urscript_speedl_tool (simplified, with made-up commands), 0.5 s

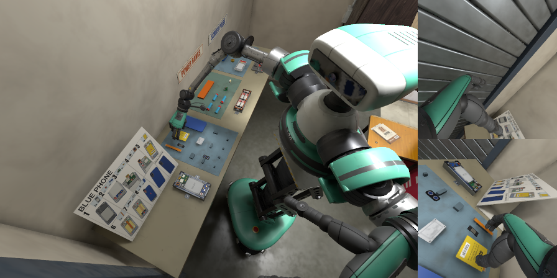R -179 929 658, -14 99 -2, -38 -7 -92, 67, tips 15 6 125, 23 88 125, 6 88 125, -10 40 66, -22 39 60. L 95 314 38, -81 40 42, 47 4 88, 96, tips 15 12 123, 21 -106 124, 4 -106 125, -13 -107 122, -28 -104 102. Base. Camera 1000, -2 83 55, 100 2 0

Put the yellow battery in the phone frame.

right: speedl(in_tool([-0.012, -0.036, 0.040, 0.07, 0.22, -0.01]), a=5)
right: rq_move(78)
right: set_thumb([0.000, 0.000, 0.000])
right: set_index([0.000, 0.000, 0.000])
right: set_middle([0.000, 0.000, 0.000])
right: set_ring([0.000, 0.000, 0.000])
right: set_little([0.000, 0.000, 0.000])
left: speedl(in_tool([0.000, 0.000, 0.000, 0.00, 0.00, 0.00]), a=5)
left: rq_move(0)
left: set_thumb([0.000, 0.000, 0.000])
left: set_index([0.000, 0.000, 0.000])
left: set_middle([0.000, 0.000, 0.000])
left: set_ring([0.000, 0.000, 0.000])
left: set_little([0.000, 0.000, 0.000])
set_base([0.000, 0.000, 0.000])
